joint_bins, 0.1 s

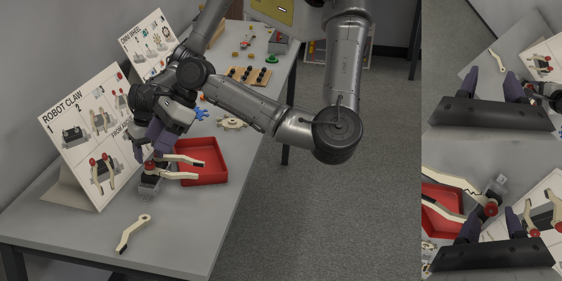R joints 27 5 -48 85 23 -100 136, 458 -8 119, 0 0 -100, 100 4 0, 50. L joints 34 42 -46 120 -151 87 51, 514 213 290, 55 -2 -83, -4 -100 0, 50. Torso joints 577. Base. Camera 908 1225 898, -40 -77 -49, -89 46 1

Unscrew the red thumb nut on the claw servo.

128 128 125 124 129 133 129 135 128 128 128 128 128 128 128 137 128 128 128 128
